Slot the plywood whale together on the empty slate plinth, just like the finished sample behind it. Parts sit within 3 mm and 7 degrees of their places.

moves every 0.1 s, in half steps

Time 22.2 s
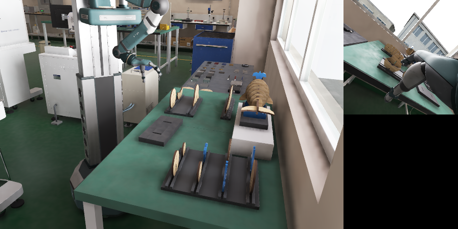C523 R476599631545588486581453464096t515488623i521606624m504606625e486503623

hold
B500500495
B500500482
B500500464
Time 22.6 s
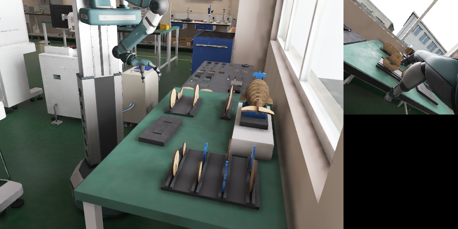C523 R475599629545588485580453462096t515488623i521606624m504606625e485503621

R498500498 B500500448
B500500436
B500500430
B500500430
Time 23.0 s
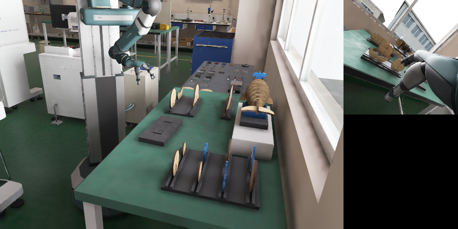C523 R467599616541588477571453448096t515488623i521606624m504606625e477503607

B500500436
B500500446
B500500461
B500500478
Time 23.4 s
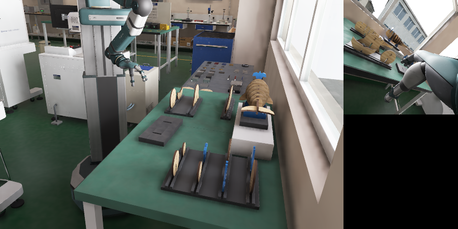C523 R459599607538588471563453438096t515488623i521606624m504606625e467503596

B503500494
R502500500 B512500501
B523500502
B535500500
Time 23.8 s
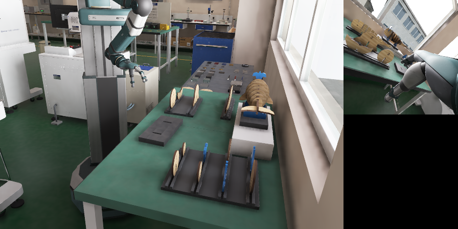C523 R461599601538588471563453438096t515488623i521606624m504606625e467503591

B546500500
B555500500
B562500500
B567500500
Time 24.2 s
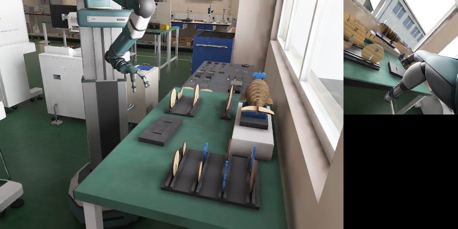C523 R465599578538588471563453438096t515488623i521606624m504606625e471503570

B569500500
B569500499
B567500499
B564500499
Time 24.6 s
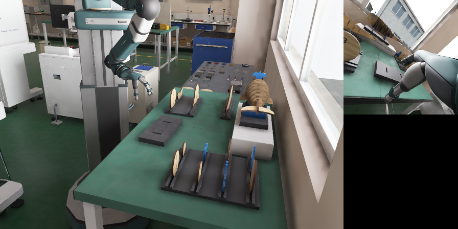C523 R471599550538588471563453438096t515488623i521606624m504606625e477503542

B558500500
B549500500
B539500500
B528500500
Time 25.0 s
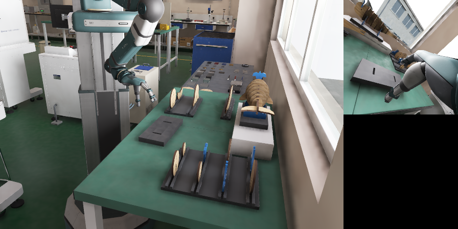C523 R475599531538588471563453438096t515488623i521606624m504606625e481503522

R498498504 B516500500
hold
hold
hold
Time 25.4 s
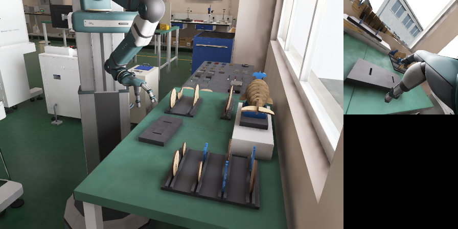C523 R475599529538588471563453438096t515488623i521606624m504606625e482503518

hold
hold
R515488488500498502500t500510501i500490501m500489500
R531474475499496506500t500512501i500488501m500488500
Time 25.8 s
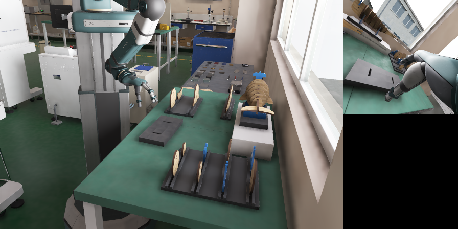C523 R477598528537588471564453439092t515493624i521600626m504601625e482501518

R551458459499494510500t500513501i500487501m500488500
R566448447499494512500t500512500i500489500m500488500
R573440439497492514500t500512500i500489500m500488500
R575436439497492514500t500512500i500490500m500488500
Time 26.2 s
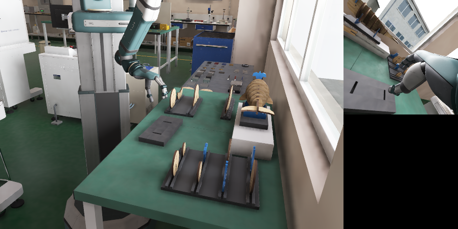C523 R490587517530591471571458443062t515508624i521585626m504586625e484477517

R575436439499492514500t500512500i500489500m500488500
R575438439499492514500t500511500i500488500m500488500
R575438437499492514500t500509500i500488500m500488500
R573438437499492514500t500509500i500487500m500488500
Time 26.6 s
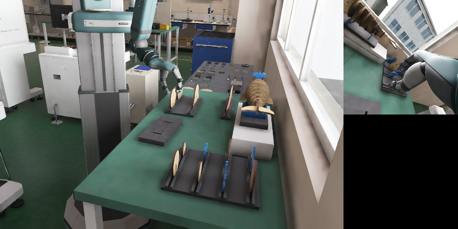C523 R506575504523593471577465447036t515520625i521571626m504571626e479450522

R573438437499492514500t500509500i500494500m500495500
R573438437499492514500t500509500i500494500m500494500
R573438437499492514500t500503499i500495499m500497499
R573438437499492514500t501515495i499486496m500492497
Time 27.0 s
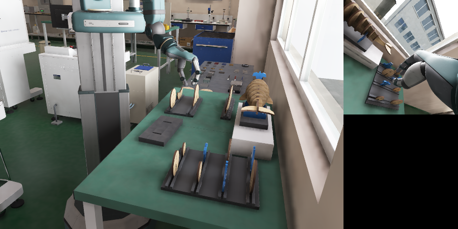C523 R521562491514595471583473452019t515529624i521562625m504564625e473435528

R573438437499492514500t500506498i500495498m500498499
R573438437497492512500t502517495i500490497m500495499
R573440437497492512500t499495503i501507502m500502502
R573440437499492514500t500502500i500499500m500499500
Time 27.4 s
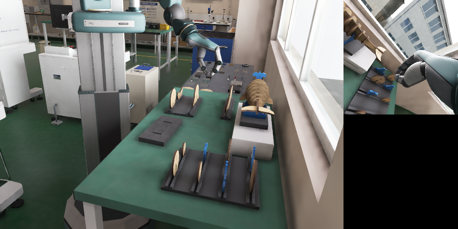C523 R535550478507595470588480458006t516538622i521557624m504561625e470429531

R573438435499492514500t499490503i500508502m500503501
R571438435499492512500
R571440437499492512500
R571440437499492512500
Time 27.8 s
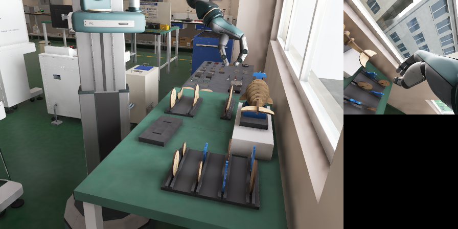C523 R550537465500595470592489463016t515531624i521562625m504563625e471431530

R573440435499492512500
R571440435499492512500
R569442437499490512500
R565444440497492510500
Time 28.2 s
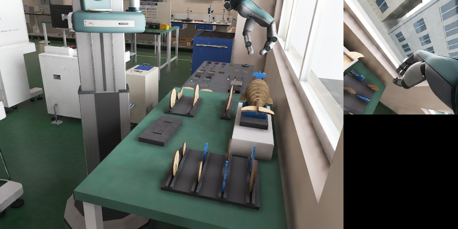C523 R563527453493595470595496468017t515531624i521562625m504563625e476440526

R553456453497494508500
R536468467498496504500
R518482484498498502500
hold
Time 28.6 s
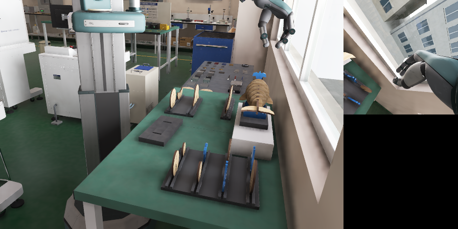C523 R571520446490595469596500472017t515531624i521562625m504563625e480452522

hold
hold
R500500498500500500500
R500504498
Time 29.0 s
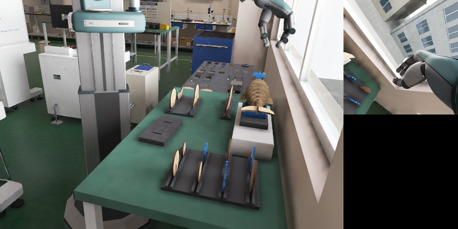C523 R571520445491595469596500472017t515531624i521562625m504563625e480452522

R500512500e500512500
R500522502e500522500
R500530500e500532500
R500536500e500536500
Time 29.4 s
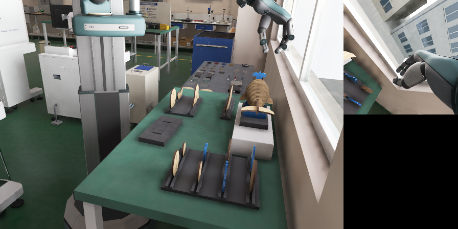C523 R571525445491595469596500472017t515531624i521562625m504563625e480456522

R498544500e500542500
R498552500e500548500
R500554500e500550500
R500550500e500548500
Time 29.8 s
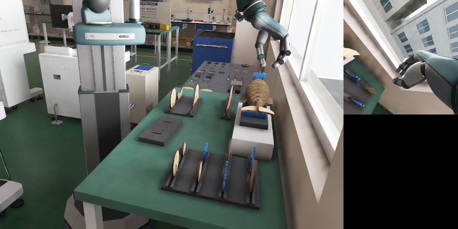C523 R571536445491595469596500472017t515531624i521562625m504563625e480466522

R500548500e500546500
R500542500e500544500
R500542500e500542500
R500540500e500540500
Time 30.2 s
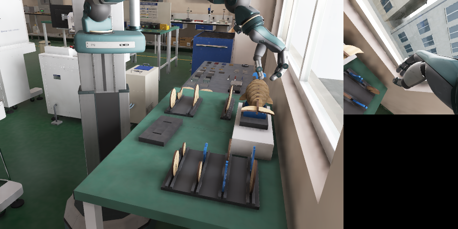C523 R571545445491595469596500472017t515531624i521562625m504563625e481475522

R498540500e500540500
R498542500e500542500
R500542500e500544500
R500540500e500542500
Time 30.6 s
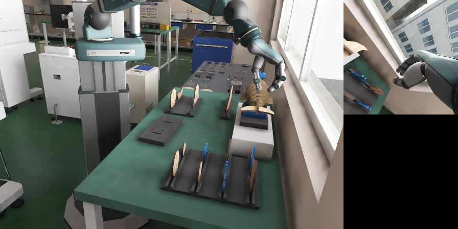C523 R571552445491595469596500472017t515531624i521562625m504563625e480484522

R500540500e500540500
R500540500e500540500
R500540500e500540500
R500540500e500540500
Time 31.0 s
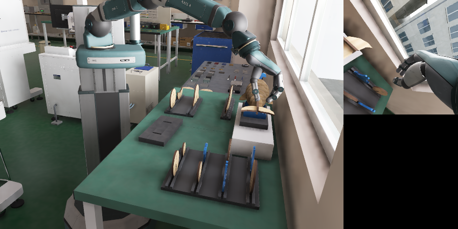C523 R571562445491595469596500472017t515531624i521562625m504563625e481492522

R498540500e500540500
R498538500e500540500
R500540500e500542500
R500538500e500542500
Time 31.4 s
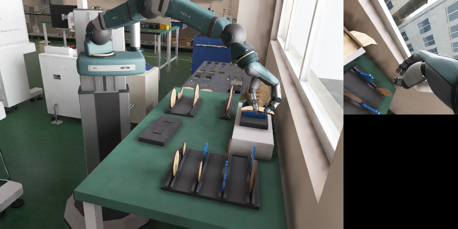C523 R571570445491595469596500472017t515531624i521562625m504563625e480500522

R500542500e500542500
R500542500e500542500
R500542500e500542500
R500540500e500540500
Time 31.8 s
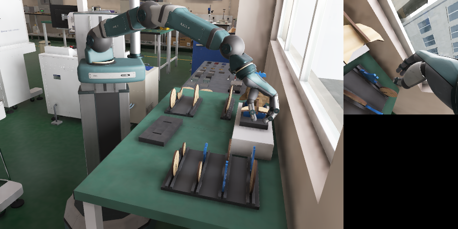C523 R571578445491595469596500472017t515531624i521562625m504563625e481509522

R498538500e500538500
R498538500e500538500
R500538500e500540500
R500538500e500540500
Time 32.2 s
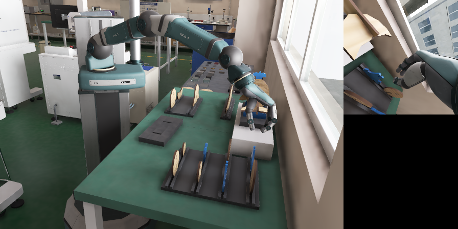C523 R571587445491595469596500472017t515531624i521562625m504563625e480517522

R500534500e500538502
R498526500e498534502
R500516500e498524502
R500508500
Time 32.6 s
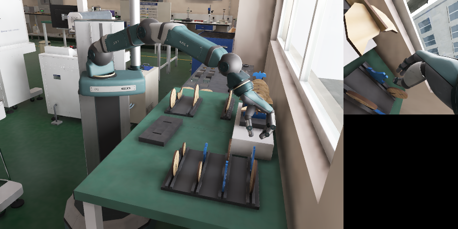C523 R571591445491595469596500472017t515531624i521562625m504563625e480524522

hold
hold
hold
R500512500
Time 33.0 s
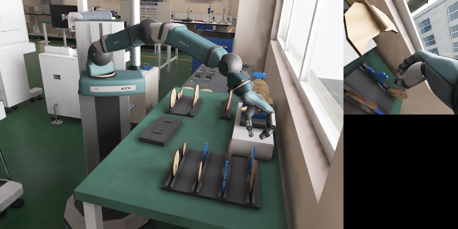C523 R571592445491595469596500472017t515531624i521562625m504563625e480524522

R500524502
R500530502
R500528500
R498518500
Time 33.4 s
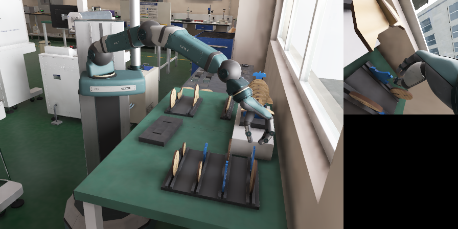C523 R571597446491595469596500472017t515531624i521562625m504563625e481526522

R498508500
hold
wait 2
R504516504
R505532507
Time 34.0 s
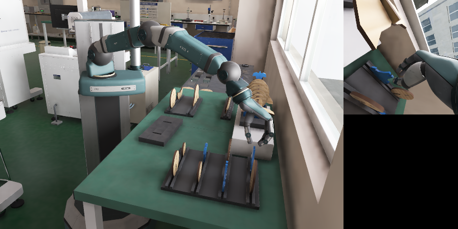C523 R571599446491595469596500472017t515531624i521562625m504563625e481526522

R506546505
R502550502500500500500
R500550500
R500550502
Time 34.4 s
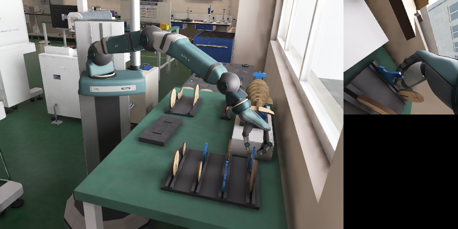C523 R571609446491595469596500472017t515531624i521562625m504563625e483531521

R500546500
R500542500
R500526500
R500512500
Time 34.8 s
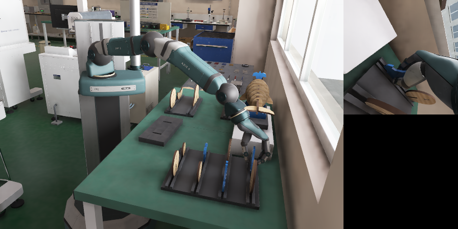C523 R572617446491595469596500472017t515531624i521562625m504563625e484536520

hold
hold
Rt500504500i500496500m500496500
hold
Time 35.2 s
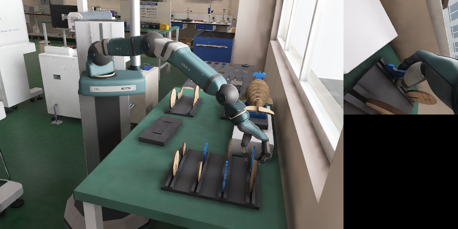C523 R572617446491595469596500472014t515533624i521561625m504561625e484536520

Rt500504500m500495500
Rt500504500i500496500m500495500
Ri500496500m500495500
Rt500504500i500496500m500495500
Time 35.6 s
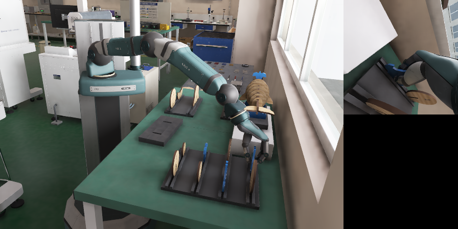C523 R572617446491595469596500472005t515536624i521556625m504556625e484536520

Rt500502500i500496500m500495500
Rt500499500i500495500m500501500
Rt500503499i500499499m500499499
Rt500507498i500498499m500499499
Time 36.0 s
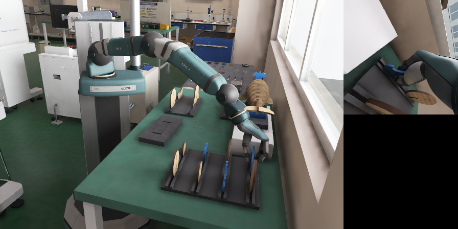C523 R572617446491595469596500472004t515536625i521554625m504555625e484536520

Ri500499499m500498499
Rm500497499
R498498500i500497499
R500488500
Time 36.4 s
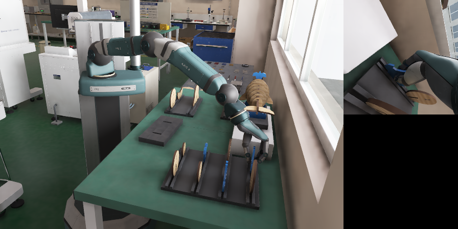C523 R572617446491595469596500472003t515537624i521555625m504554626e484536520

R500472500
R500448502
R498426502
R500406500
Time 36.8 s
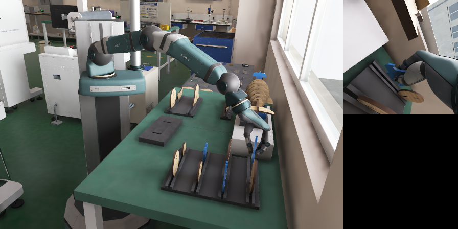C523 R572605447491595469596500472003t515537624i522555625m504554625e482530521

R500398500
R500392500
R498392500
R500392502
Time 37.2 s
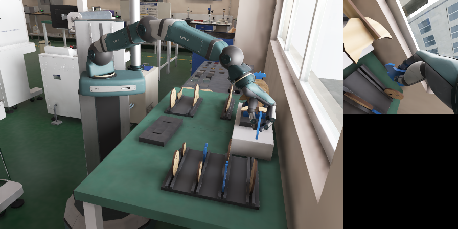C523 R572583447491595469596500472003t515537624i522555625m504554625e480522523

R499396510
R499406532500496500500
R498420556500492500500
R498446582500490500500
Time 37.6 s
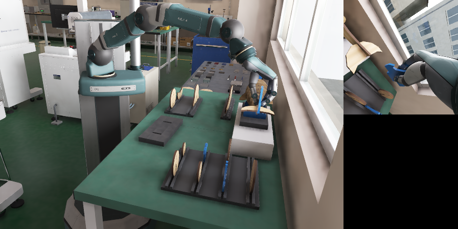C523 R572566453492595468597500474003t515537624i522555625m504554625e477512528

R496472598500488500500
R491492606500486502500
R489498607500486502500
R485500607502488502500
